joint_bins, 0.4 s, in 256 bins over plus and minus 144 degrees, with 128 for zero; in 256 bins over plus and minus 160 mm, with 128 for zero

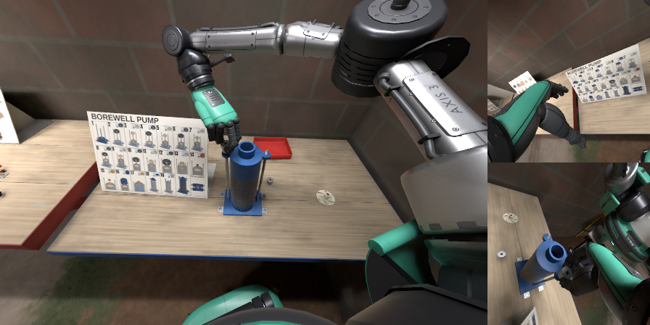R joints 117 19 -110 75 131 -115 -149, 450 -105 1037, -1 1 -100, -92 -38 0, 19, tips 17 30 124, 24 64 125, 6 63 125, -11 43 56, -22 42 51. L joints 92 62 -40 120 79 -109 47, 426 247 1210, 0 0 -100, -100 0 0, 96, tips 15 12 123, 21 -106 124, 4 -106 125, -13 -107 122, -28 -104 102. Torso joints 254. Base. Head -20 40. Camera 129 -29 1308, 64 -26 -72, -34 -94 4

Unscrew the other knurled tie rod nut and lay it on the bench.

130 127 125 129 127 128 121 10 128 128 128 128 128 128 128 128 128 128 128 128 128 128 128 128 128 128 128 128 128 128 255 128 128 128 128 128 128 128 128 128 128 128 128 128 128 128 128 128 128 128 128 128
